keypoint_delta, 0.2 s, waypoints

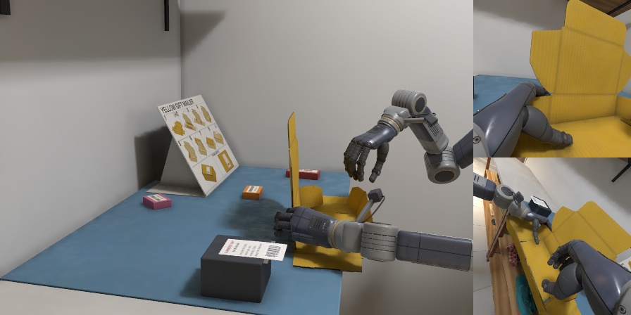R 331 310 1232, -18 98 -11, -84 -21 -51, 30, tips 15 24 124, 21 69 126, 4 70 125, -13 70 122, -28 72 109. L 149 401 1103, -17 52 84, 88 46 -10, 67, tips 24 2 125, 21 -73 125, 4 -87 125, -12 -85 122, -27 -87 109. Base. Camera 1253, 0 21 98, 100 -1 0

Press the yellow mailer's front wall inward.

R498502500497498498505501502t500500500i500500500m500500500r500500500l500500500 L505516508508512494483493499t471516492i500501500m500500500r500500500l500501500 B500500500
